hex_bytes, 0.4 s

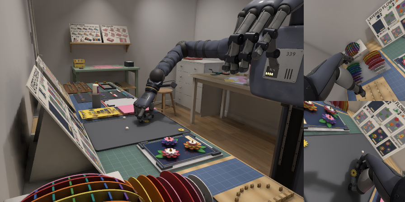R -21 341 884, 0 100 0, -58 0 -81, 17, tips 17 25 107, 17 70 108, 7 43 74, -10 40 66, -21 39 59. L 178 30 369, 0 100 0, 88 0 48, 96, tips 15 12 123, 21 -106 124, 4 -106 125, -13 -107 122, -28 -104 102. Base. Camera 345, 0 26 96, 100 -2 0

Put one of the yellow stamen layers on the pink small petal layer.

80080081C800800800DD680D83280080D7BF801800800800800800800800800800800800800800800800000800800800800800800800800800800800800800800800800800800
